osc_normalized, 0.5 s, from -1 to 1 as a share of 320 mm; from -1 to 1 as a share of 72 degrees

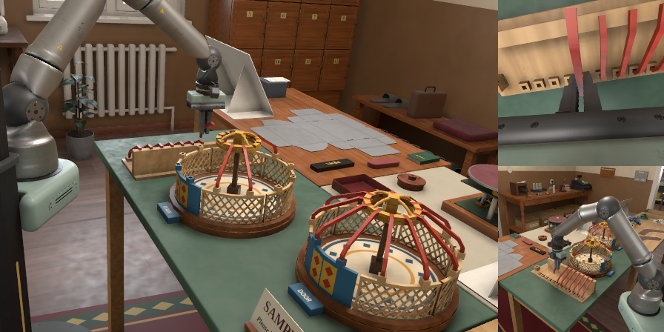R 443 -342 85, 0 0 -100, -58 82 0, 6. Base. Camera -963 -712 596, 91 14 -39, 19 -98 10

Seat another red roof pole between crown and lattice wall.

[-0.259, -0.319, 0.205, -0.003, -0.003, -0.372, 1.00, 0.000, 0.000, 0.000]
